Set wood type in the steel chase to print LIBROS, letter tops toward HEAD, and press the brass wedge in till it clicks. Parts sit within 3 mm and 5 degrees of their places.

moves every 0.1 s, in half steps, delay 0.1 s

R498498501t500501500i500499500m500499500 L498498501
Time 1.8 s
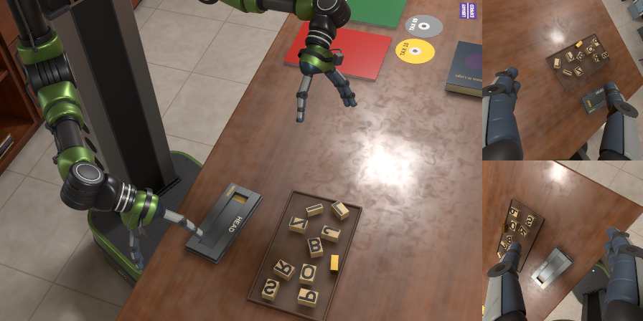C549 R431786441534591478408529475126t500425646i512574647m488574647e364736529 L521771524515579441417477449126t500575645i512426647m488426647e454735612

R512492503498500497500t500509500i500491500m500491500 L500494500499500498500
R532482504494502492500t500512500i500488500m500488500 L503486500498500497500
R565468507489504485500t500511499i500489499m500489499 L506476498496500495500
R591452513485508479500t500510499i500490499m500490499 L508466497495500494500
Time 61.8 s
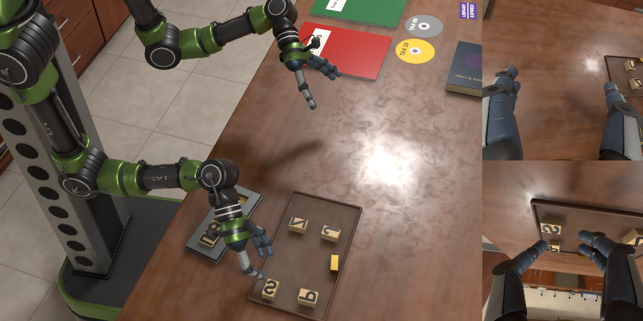C549 R480818447537591482522511597047t500467645i512532646m488532646e375785495 L523797568560569458454487412126t500575645i512426647m488426647e414782605

R523518456532530551500
R513514473519520533500
R505506486509510519500
R500500497503504508500
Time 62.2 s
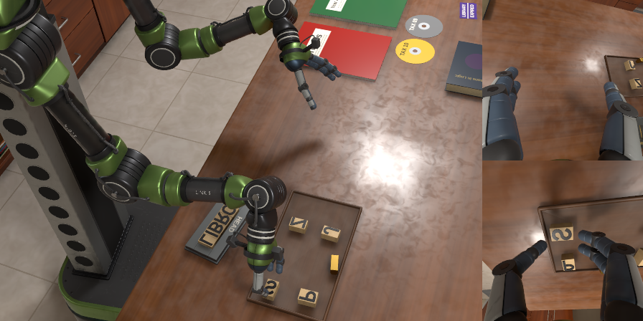C549 R484822439508600496537501593047t500467645i512532646m488532646e403778486 L523797568560569458454487412126t500575645i512426647m488426647e414783605

hold
hold
hold
R500516500505500506500
R500530500507500513500
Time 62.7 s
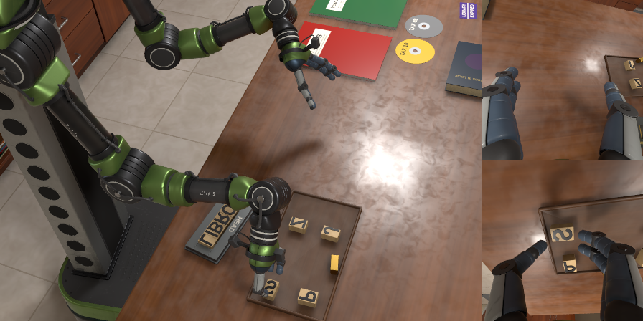C549 R484822439506600497538501593047t500467645i512532646m488532646e405777485 L523797568560568458454487412126t500575645i512426647m488426647e414783605

R499536498
R499532498
R497526500501500502500
R498518501t500504500i500496500m500496500
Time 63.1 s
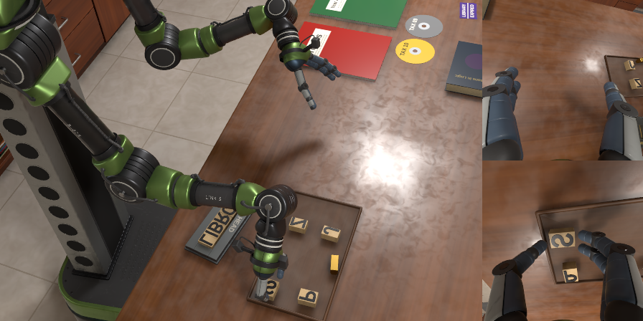C549 R484828439500600500538500593047t500467645i512532646m488532646e408776483 L523797568560569458454487412126t500575645i512426647m488426647e414783605

Ri500497500m500497500
Rt500513497i500490498m500490498
Rt500503500i500498500m500498500
R497496500t500509498i500493499m500493499
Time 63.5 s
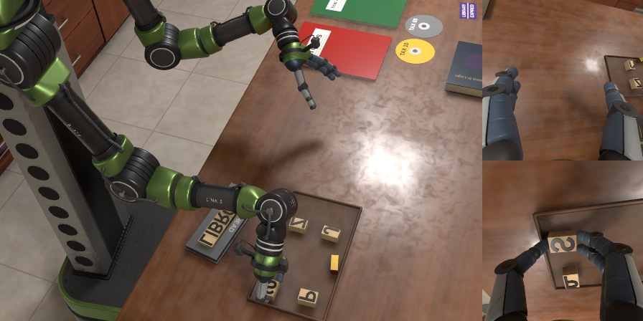C549 R484830439500600500538500593039t500472645i512528646m488528646e408775483 L523797568560568458454487412126t500575645i512426647m488426647e414783605

R497480500
R497462502498498497500i500492499m500492499
R492448516490490483500t500507499i500494499m500494499
R483446535480480462500t500505499i500495499m500495499
